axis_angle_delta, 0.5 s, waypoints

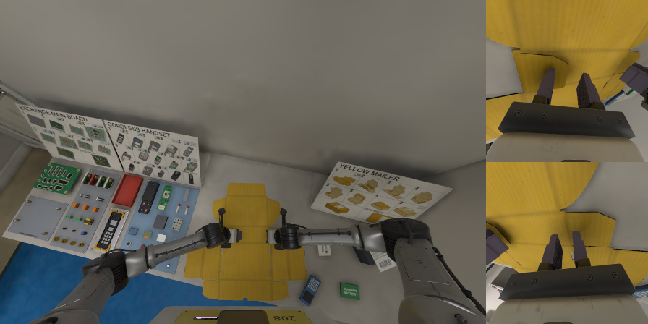R 202 -130 35, 1 25 -97, -1 -97 -25, 21. L 205 38 31, 0 -42 -91, -2 -91 42, 40. Base. Head 0 69. Camera 216 0 921, 36 0 -93, 0 -100 0

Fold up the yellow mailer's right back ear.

right position: -0.1 -5.6 -1.0; rotation: -1.00 0.04 0.00 8.4; gripper: 4.0
left position: -0.1 -0.1 -0.3; rotation: -0.98 0.17 0.04 0.2; gripper: 4.0
base: 0.0 0.0 0.0
head: 0.2 -0.1
